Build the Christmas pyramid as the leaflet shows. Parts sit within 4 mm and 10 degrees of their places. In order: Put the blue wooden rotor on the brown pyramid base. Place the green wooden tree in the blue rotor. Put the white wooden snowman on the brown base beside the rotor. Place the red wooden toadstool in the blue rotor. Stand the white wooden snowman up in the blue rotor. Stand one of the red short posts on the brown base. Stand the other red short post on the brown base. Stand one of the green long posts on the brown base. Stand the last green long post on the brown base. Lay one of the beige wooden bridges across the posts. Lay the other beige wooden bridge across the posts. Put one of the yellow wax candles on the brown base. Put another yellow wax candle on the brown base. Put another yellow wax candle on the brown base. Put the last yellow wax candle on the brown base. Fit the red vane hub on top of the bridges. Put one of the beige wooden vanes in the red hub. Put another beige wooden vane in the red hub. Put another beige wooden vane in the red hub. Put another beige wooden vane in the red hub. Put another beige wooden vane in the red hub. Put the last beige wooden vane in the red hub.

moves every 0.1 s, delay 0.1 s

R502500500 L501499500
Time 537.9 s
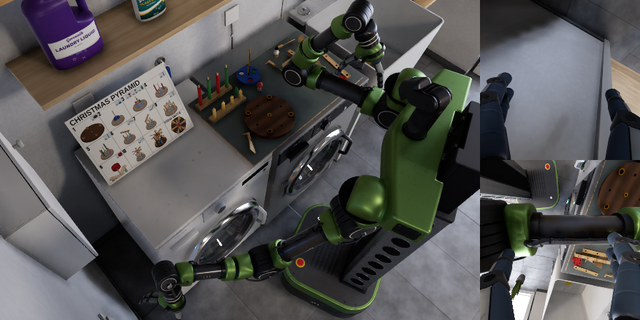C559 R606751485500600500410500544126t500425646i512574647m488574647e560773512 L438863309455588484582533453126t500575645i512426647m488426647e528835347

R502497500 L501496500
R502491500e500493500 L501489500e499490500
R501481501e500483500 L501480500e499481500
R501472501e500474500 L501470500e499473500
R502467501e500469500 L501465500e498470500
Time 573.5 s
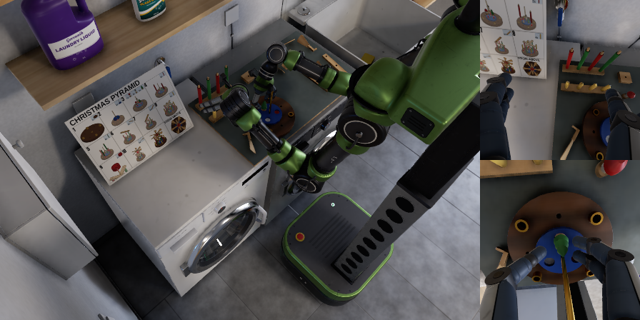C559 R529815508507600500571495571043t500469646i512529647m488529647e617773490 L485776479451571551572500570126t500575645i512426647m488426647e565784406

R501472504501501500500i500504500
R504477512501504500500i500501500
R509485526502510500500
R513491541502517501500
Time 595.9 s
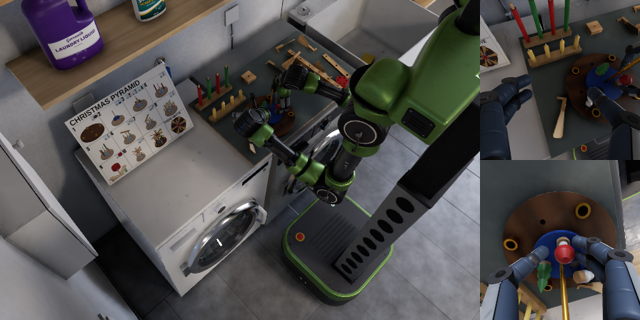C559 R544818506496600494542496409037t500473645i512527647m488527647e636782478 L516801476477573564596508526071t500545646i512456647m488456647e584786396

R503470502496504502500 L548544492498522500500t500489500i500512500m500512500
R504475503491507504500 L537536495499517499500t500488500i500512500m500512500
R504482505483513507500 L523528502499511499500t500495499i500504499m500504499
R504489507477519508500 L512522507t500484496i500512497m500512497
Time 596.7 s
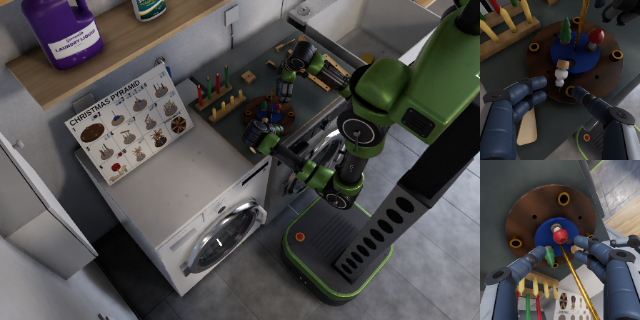C559 R545808509480592466517469407039t500472645i512527647m488527647e635781483 L530818477492574566600508503030t500523644i512475645m488475645e589785392

R505498510471529504500 Lt500507502
R505499511472530503500 Li500498500m500498500
R506500511473531501500
R506500511473531500500
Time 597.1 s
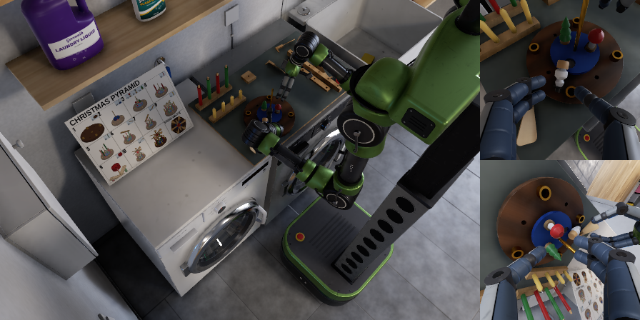C559 R546808512463577448491442419039t500472645i512527647m488527647e637781487 L530818477492574566600508503040t500529646i512472647m488472647e589785393

R506500511474532500500
R505500510475532499500
R505501510475533499500
R505501509475533498500
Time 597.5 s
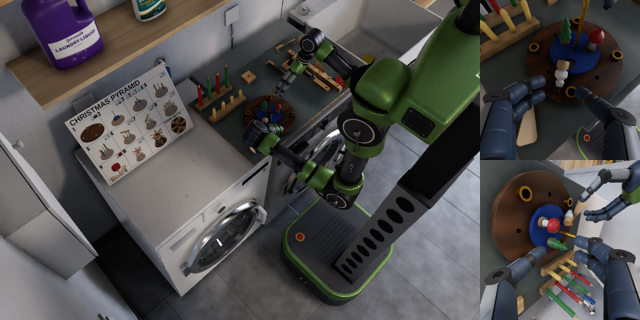C559 R546807515445562445468423445039t500472645i512527647m488527647e640782489 L530818477492574566600508503040t500529646i512472646m488472646e589785393

R505501509475533498500
R505500510476533498500
R505501509476533498500
R505501509476533498500
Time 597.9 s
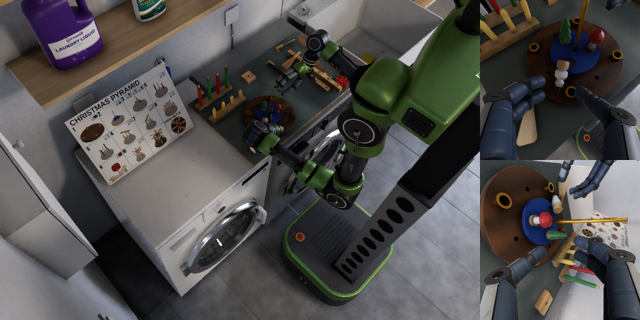C559 R547808518428550452452414481039t500472645i512527647m488527647e644783488 L530818477492574566600508503040t500529646i512472646m488472646e589785393

R504501508475533498500
R504501508475532498500
R503500508474532498500
R504501508474532498500
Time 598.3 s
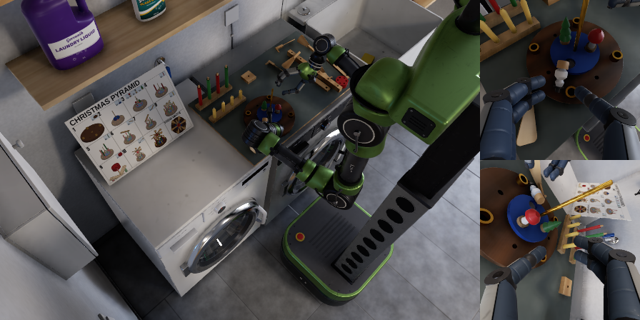C559 R548808521415542468450416521039t500472645i512527647m488527647e649784486 L530818477492574566600508503040t500529646i512472646m488472646e589785393

R503501507473531498500
R504501507472531498500
R503500507472530499500
R503500507471529499500
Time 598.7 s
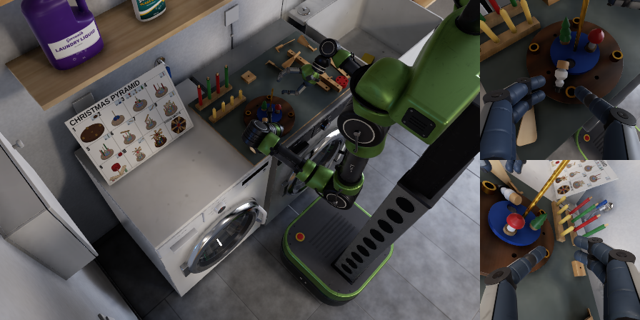C559 R548808524408538488464431562039t500472645i512527647m488527647e654785481 L530818477492574566600508503040t500529646i512472646m488472646e589785393

R503500507470528500500
R502501507469527500500
R502501506468526500500
R502501506467524501500
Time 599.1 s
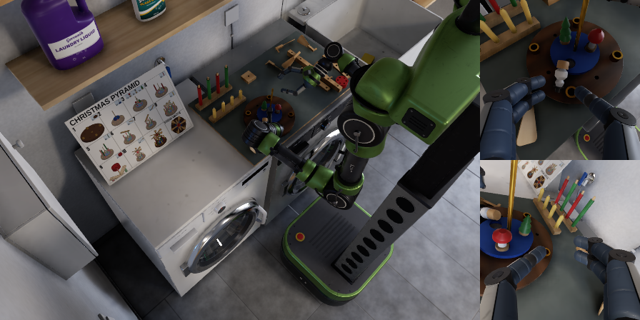C559 R549808527407537502483452586039t500472645i512527647m488527647e657785479 L530818477492574566600508503040t500529646i512472646m488472646e589785393

R502501505466522501500
R502500505467520501500
R502500504472516500500
R502499503478512500500
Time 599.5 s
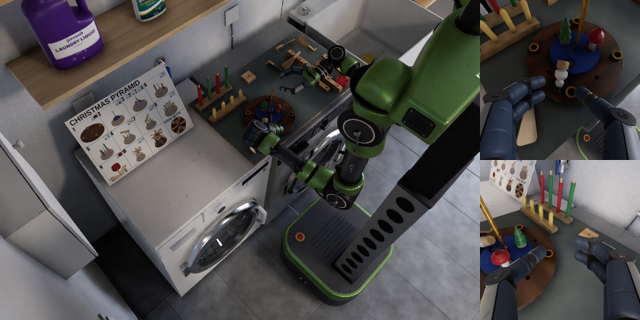C559 R549809529409540511507488599039t500472645i512527647m488527647e659786477 L530818477492574566600508503040t500529646i512472646m488472646e589785393

R501500502486507500500
hold
R501500500
hold
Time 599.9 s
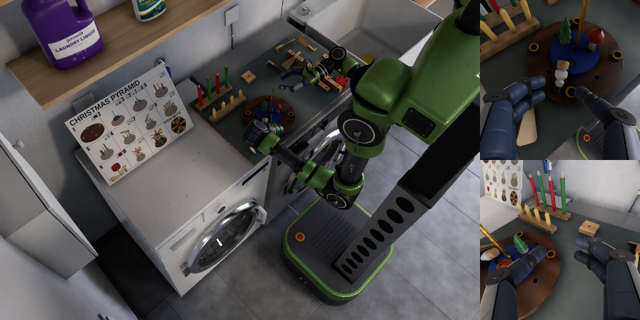C559 R549809530410542511513500599039t500472645i512527647m488527647e659786477 L530818477492574566600508503040t500529646i512472646m488472646e589785393

hold
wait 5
L501505504502501500500
L501511509504501500500
L501517514
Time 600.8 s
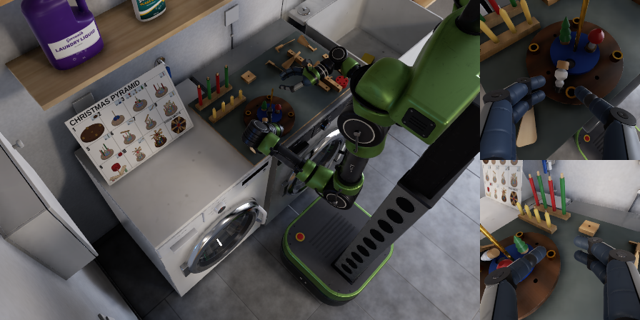C559 R549809530410542511513500599039t500472645i512527647m488527647e659786477 L530819478492573568600508503040t500529646i512472646m488472646e589786393

L500519516
L499518516
L499515515
L500510510
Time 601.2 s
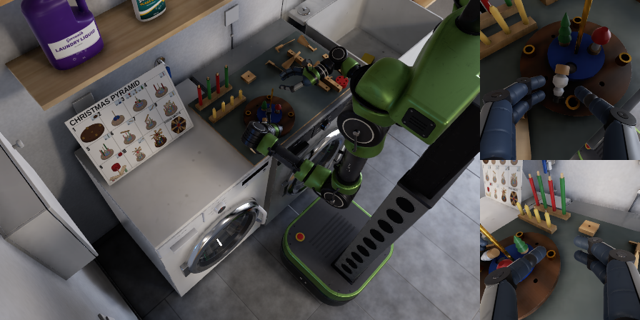C559 R549809530410542511513500599039t500472645i512527647m488527647e659786477 L530824482493572569600508503040t500529646i512472646m488472646e587786393

hold
hold
hold
hold
Lt500495500i500505500m500505500
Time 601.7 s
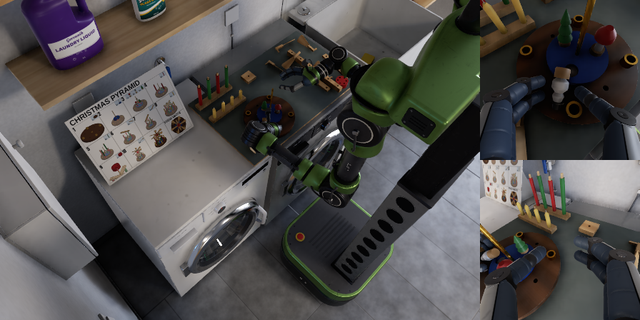C559 R549809530410542511513500599039t500472645i512527647m488527647e659786477 L530826484493572569600508503040t500529646i512472646m488472646e586786394

hold
Lt500495500
Lt500495500i500505500m500505500
Lt500495500i500505500m500505500
Lt500495500
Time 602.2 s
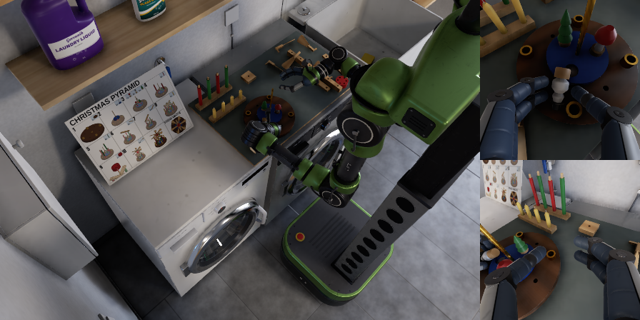C559 R549809530410542511513500599039t500472645i512527647m488527647e659786477 L530826484493572569600508503028t500523645i512477646m488477646e586786394

Lt500495500i500505500m500505500
Lt500495500i500505500m500505500
Lt500495500i500505500m500505500
Lt500500499i500499500m500502500
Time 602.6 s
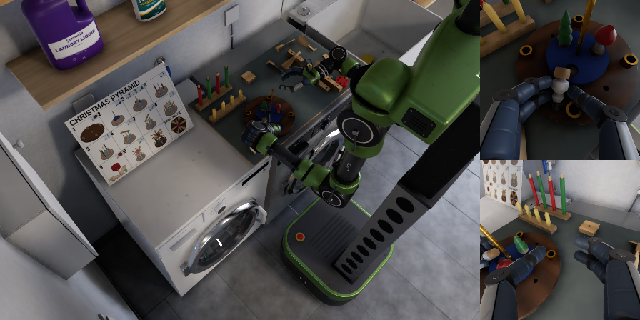C559 R549809530410542511513500599039t500472645i512527647m488527647e659786477 L530826484493572569600508503019t500518646i512482647m488482647e586786394

Lt500496498i500503499m500502499
Lt500493497i500506498m500504498
Lt500490497i500508497m500506498
Lt500494498m500504498
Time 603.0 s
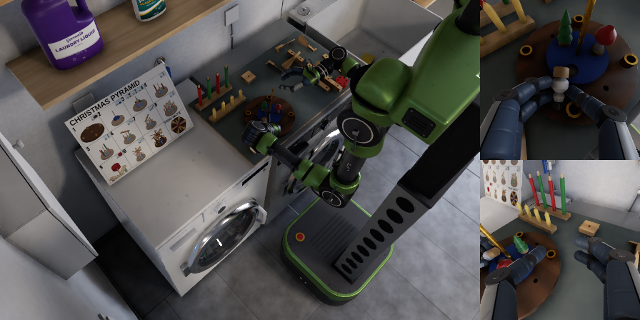C559 R549809530410542511513500599039t500472645i512527647m488527647e659786477 L530826484493572569600508503014t500515644i512482647m488485646e586786394

Lt500496499i500506498m500503499
Li500506498
hold
L501500500
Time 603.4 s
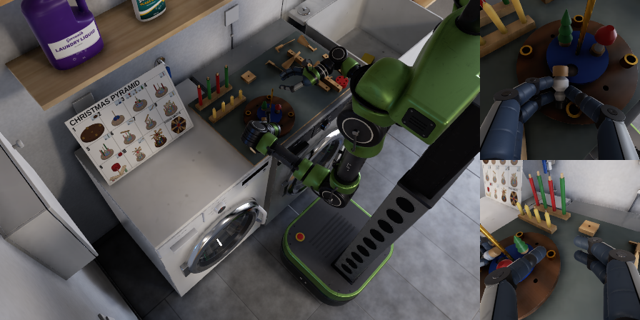C559 R549809530410542511513500599039t500472645i512527647m488527647e659786477 L530826484493572569600508503013t500515645i512483646m488486645e586786394

Li500507498
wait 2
L501492500500501501500t500495498
L501484500500502504500m500503499
L501481501499507512500t500494498
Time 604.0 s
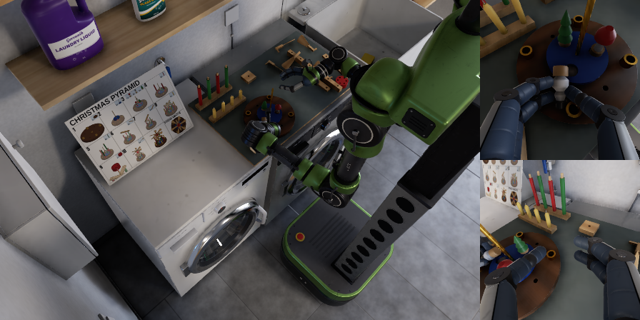C559 R549809530410542511513500599039t500472645i512527647m488527647e659786477 L530825484493572569600508502013t500515645i512483646m488486645e586786394

L502482502499513522500m500504499
L503485502499517530500t500498500i500501500
L504487503499520534500t500498500
L505489504499521536500m500505499
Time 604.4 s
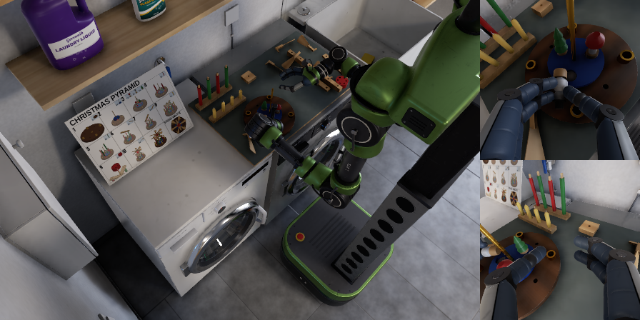C559 R549809530410542511513500599039t500472645i512527647m488527647e659786477 L530820485486570570595529490009t500513644i512488645m488486646e587786393

L505490505498522537500t500499500m500503499
L505491505498522537500
L504491504498522537500m500503499
L504492504498521537500
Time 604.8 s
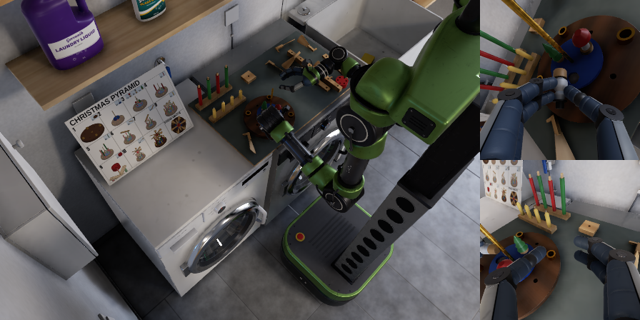C559 R549809530410542511513500599039t500472645i512527647m488527647e659786477 L531817487475564573568565467009t500514645i512488645m488486646e590785389

L504493504498521537500
L504494504498521538500
L504494504498522538500
L504495504498522538500
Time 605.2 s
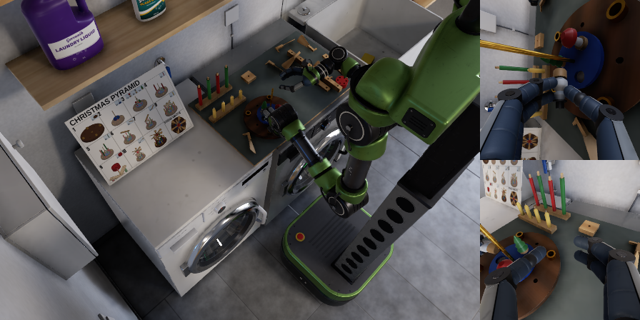C559 R549809530410542511513500599039t500472645i512527647m488527647e659786477 L532815488469556577535582455009t500514645i512488645m488486646e592785385

L504496504498522537500
L504496504498522537500
L504497504497522537500
L503497504497522537500
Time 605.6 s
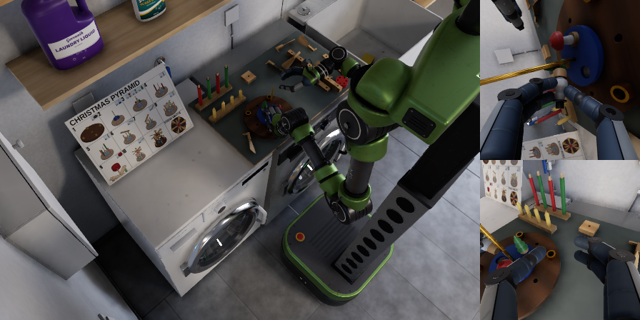C559 R549809530410542511513500599039t500472645i512527647m488527647e659786477 L533813490468545583490586449009t500514645i512488645m488486646e593783378

L503498503497522537500
L503498503498522537500
L503498502498522537500
L503498502498522537500
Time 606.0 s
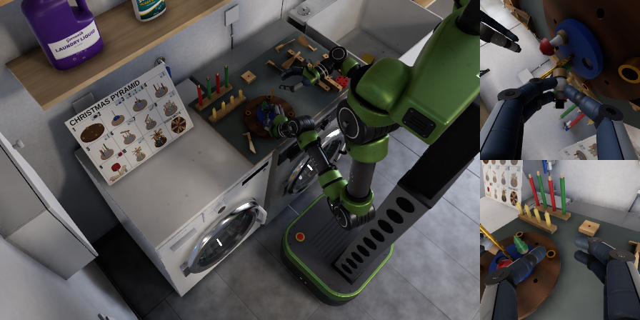C559 R549809530410542511513500599039t500472645i512527647m488527647e659786477 L533813492472537589447571454009t500514645i512488645m488486646e594782373

L502499502498522537500
L502499501498522537500
L501500501498522536500
L501502500498521534500
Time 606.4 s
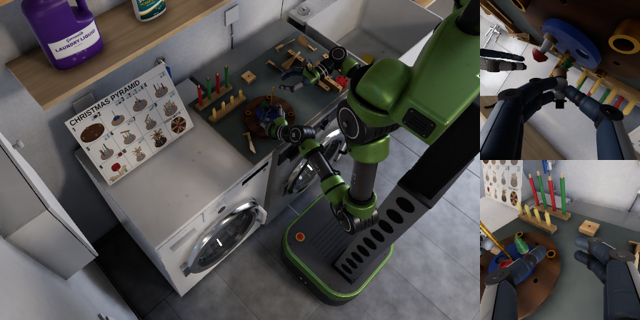C559 R549809530410542511513500599039t500472645i512527647m488527647e659786477 L534812493482530594412539471009t500514645i512488645m488486646e597780368

L501505499498519530500
L501510499499513521500
L501515499
L501513499
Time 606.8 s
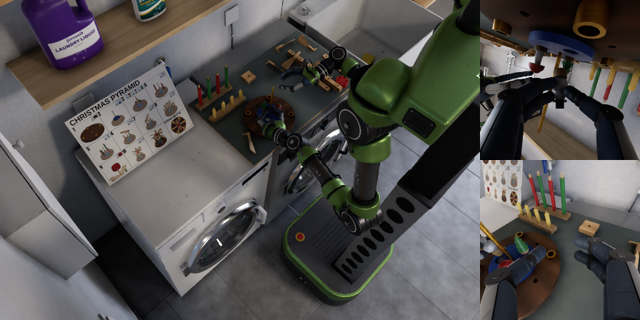C559 R549809530410542511513500599039t500472645i512527647m488527647e659786477 L534815493490529595402514486009t500514645i512488645m488486646e599780369

L501508500
hold
hold
hold
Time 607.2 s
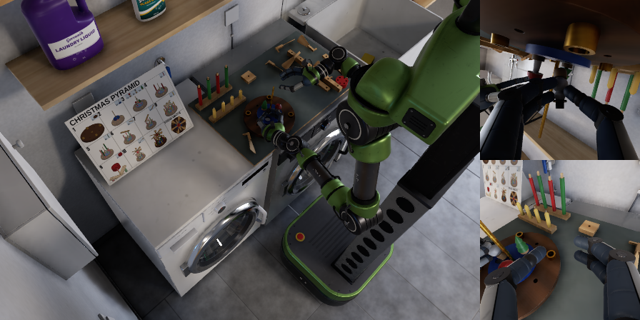C559 R549809530410542511513500599039t500472645i512527647m488527647e659786477 L534817493491528595402512487009t500514645i512488645m488486646e599780369

hold
L500499499498500501500
L500498499495500501500
L501498499492500502500
L501497499488500503500
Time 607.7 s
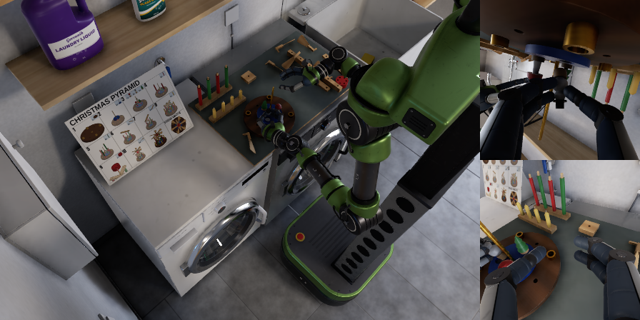C559 R549809530410542511513500599039t500472645i512527647m488527647e659786477 L534817493490532594402511486009t500514645i512488645m488486646e599780369

L502497499485500504500
L502497499483500504500
L502497499481500504500
L502497499481500504500
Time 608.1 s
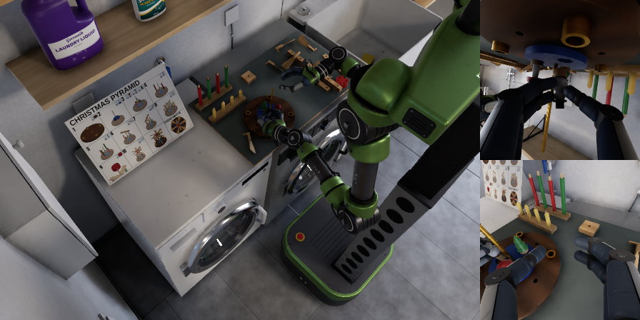C559 R549809530410542511513500599039t500472645i512527647m488527647e659786477 L534817492489544589401506485009t500514645i512488645m488486646e597781369

L502497499481501504500
L502496499482501504500
L502497499484500504500
L502497499486500503500
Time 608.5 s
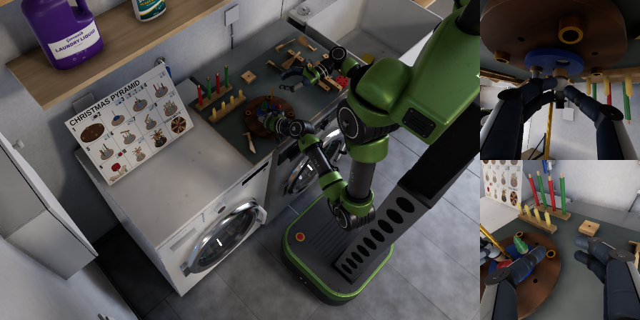C559 R549809530410542511513500599039t500472645i512527647m488527647e659786477 L534816492487562577401498485009t500514645i512488645m488486646e593782372

L502498499490500503500
L501498499493500502500
hold
hold
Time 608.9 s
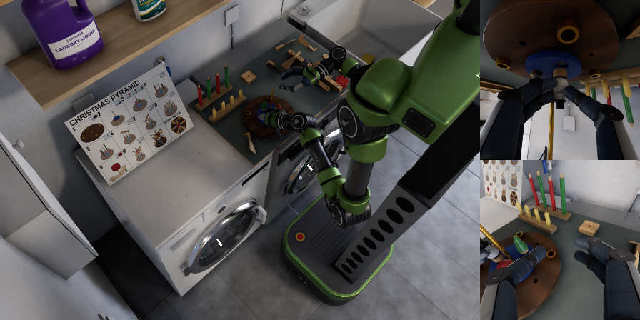C559 R549809530410542511513500599039t500472645i512527647m488527647e659786477 L534816492485569571401494485009t500514645i512488645m488486646e592783374

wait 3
L500500499
L499501498
L499502498
L499503498
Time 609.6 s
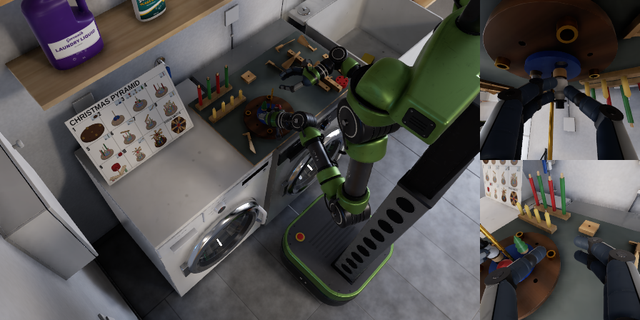C559 R549809530410542511513500599039t500472645i512527647m488527647e659786477 L534816492485569571401494485009t500514645i512488645m488486646e591783375

L500503498
L500504499
L501505499
L501506499
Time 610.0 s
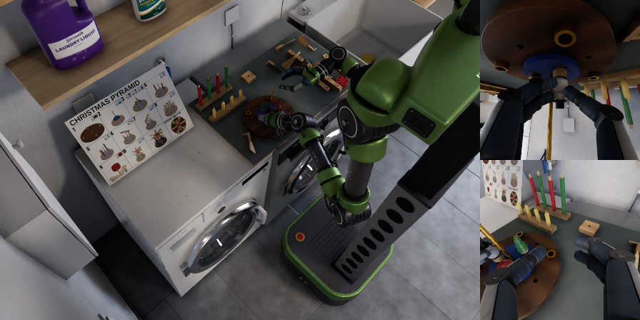C559 R549809530410542511513500599039t500472645i512527647m488527647e659786477 L534817491485569571401494485009t500514645i512488645m488486646e592783374

L501506499
L501506499
hold
hold
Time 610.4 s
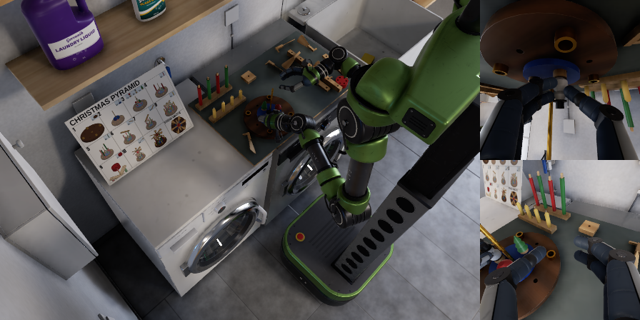C559 R549809530410542511513500599039t500472645i512527647m488527647e659786477 L534819491485569571401494485009t500514645i512488645m488486646e592783374

hold
hold
Lt500499500m500502499
L500499499t500499500m500501500
Lt500502500i500498500m500498500
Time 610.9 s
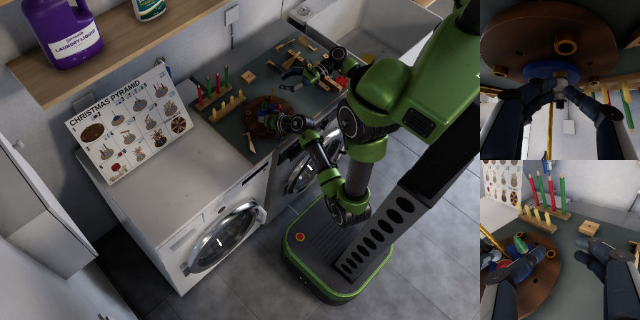C559 R549809530410542511513500599039t500472645i512527647m488527647e659786477 L534820491485569571401494485009t500514645i512488645m488486646e592783374

Lt500503500i500497500m500497500
L501499499t500505500i500495500m500496500
L501498498t500509500i500491500m500492500
L502494493t500513500i500487501m500488500
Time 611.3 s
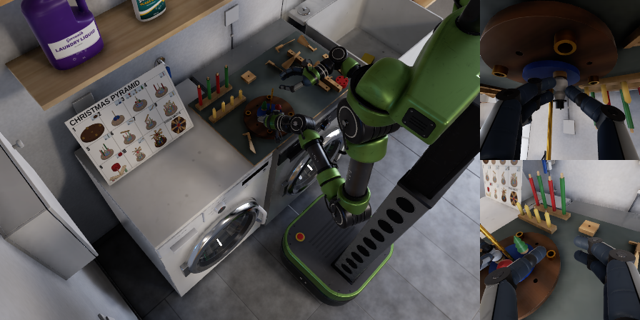C559 R549809530410542511513500599039t500472645i512527647m488527647e659786477 L534820491485569571401494485015t500517645i512486645m488484646e592783374

L503488487i500488501
L504482481i500492501
L504478477500500499500m500497501
L502479480504498493500
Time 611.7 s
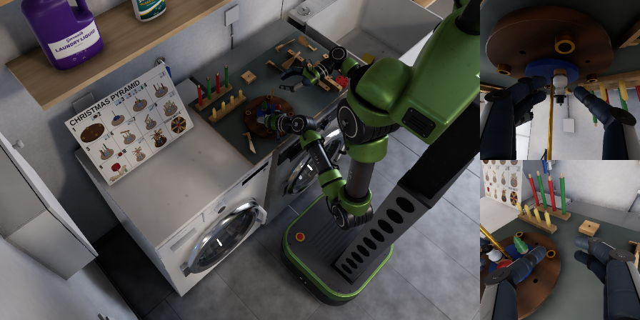C559 R549809530410542511513500599039t500472645i512527647m488527647e659786477 L535816488485569571401494485039t500529645i512473646m488472646e594781370

L498483486509497485500
L492486495514494476500i500499500
R500500499 L487489501517492470500
L483490506518490467500
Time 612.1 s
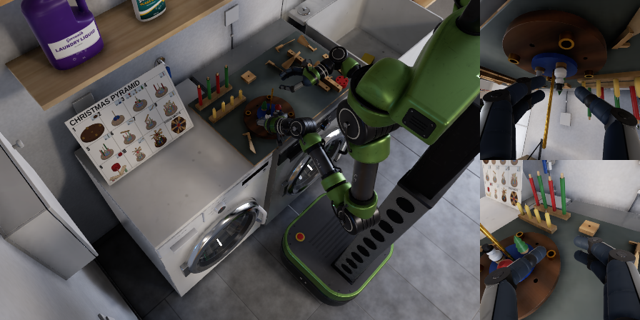C559 R549809530410542511513500599039t500472645i512527647m488527647e659786477 L534811484491566575402507482041t500530645i512472646m488471647e598781369

L481491508518489465500
L481491510518488465500
R501499499 L481492510518487465500
L482493511518486465500
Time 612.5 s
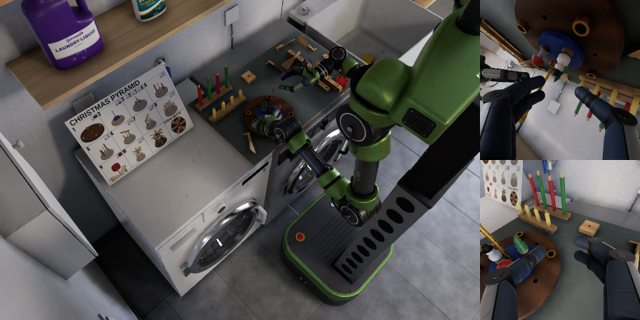C559 R549809530410542511513500599039t500472645i512527647m488527647e659786477 L528808487504548587416549476041t500530645i512471646m488471647e599783380

L482494512517486465500
L482495513517485465500
L482496514517485465500
L482497515517484465500
